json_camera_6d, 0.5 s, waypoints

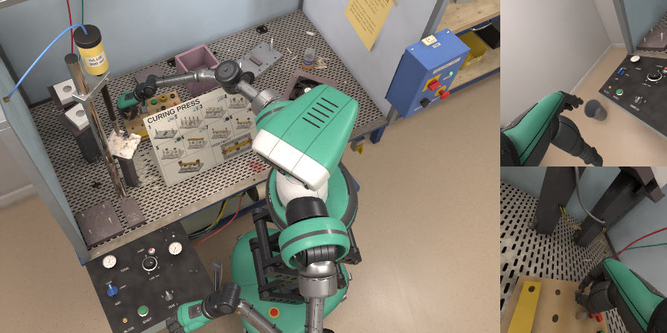R -491 -201 2113, -8 51 85, -100 -7 -6, 0, tips 15 36 124, 16 56 126, 7 43 73, -10 40 65, -21 39 59. L -166 436 1488, -4 52 86, 99 -13 12, 96, tips 15 12 123, 21 -106 124, 4 -106 125, -13 -107 122, -28 -104 102. Base. Camera 1758, 4 -52 -86
{"right": {"position": [-0.491, -0.201, 2.113], "rotation": [-0.029, 0.856, -0.516, -0.996, -0.068, -0.056], "gripper": 0.000, "thumb": [0.015, 0.036, 0.124], "index": [0.016, 0.056, 0.126], "middle": [0.007, 0.043, 0.073], "ring": [-0.010, 0.040, 0.065], "little": [-0.021, 0.039, 0.059]}, "left": {"position": [-0.166, 0.436, 1.488], "rotation": [-0.169, -0.847, 0.505, 0.985, -0.127, 0.117], "gripper": 0.096, "thumb": [0.015, 0.012, 0.123], "index": [0.021, -0.106, 0.124], "middle": [0.004, -0.106, 0.125], "ring": [-0.013, -0.107, 0.122], "little": [-0.028, -0.104, 0.102]}, "base": [0.000, 0.000, 0.000]}

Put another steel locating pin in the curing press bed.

{"right": {"position": [-0.491, -0.210, 2.100], "rotation": [-0.029, 0.856, -0.516, -0.996, -0.068, -0.056], "gripper": 0.000, "thumb": [0.016, 0.049, 0.120], "index": [0.018, 0.044, 0.121], "middle": [0.007, 0.043, 0.067], "ring": [-0.010, 0.040, 0.059], "little": [-0.021, 0.040, 0.054]}, "left": {"position": [-0.165, 0.435, 1.487], "rotation": [-0.169, -0.847, 0.505, 0.985, -0.126, 0.118], "gripper": 0.096, "thumb": [0.015, 0.012, 0.123], "index": [0.021, -0.106, 0.124], "middle": [0.004, -0.106, 0.125], "ring": [-0.013, -0.107, 0.122], "little": [-0.028, -0.104, 0.102]}, "base": [0.000, 0.000, 0.000]}
